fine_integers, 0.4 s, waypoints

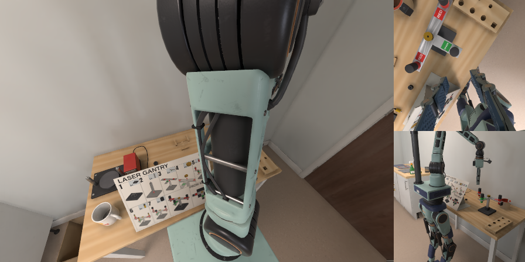R 275 -241 324, 1 -1 -100, -71 -71 -1, 49. Base. Camera -7 104 785, 65 -27 -71, -38 -93 0
27517,-24139,32448,-29014,12027,-247,4880,0,0,0

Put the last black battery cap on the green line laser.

27321,-23899,32726,-29015,12027,-110,9007,5,0,1
